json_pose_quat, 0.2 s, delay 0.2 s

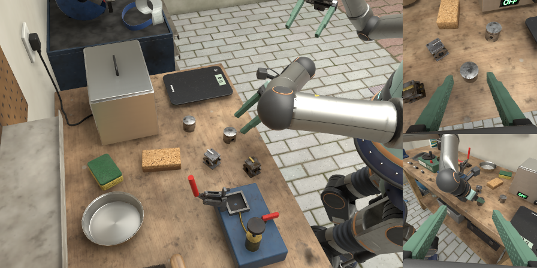R 399 -79 270, 8 89 -46, 99 -11 -4, 80. L 465 167 70, 52 43 -74, 64 -77 0, 58. Camera 196 892 830, 33 -60 -73, -87 -49 0
{"right": {"position": [0.399, -0.079, 0.270], "rotation": [0.359, -0.643, -0.561, -0.378], "gripper": 0.080}, "left": {"position": [0.465, 0.167, 0.070], "rotation": [0.125, -0.877, -0.316, -0.341], "gripper": 0.058}}

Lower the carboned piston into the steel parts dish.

{"right": {"position": [0.400, -0.079, 0.270]}, "left": {"position": [0.481, 0.181, 0.041]}}
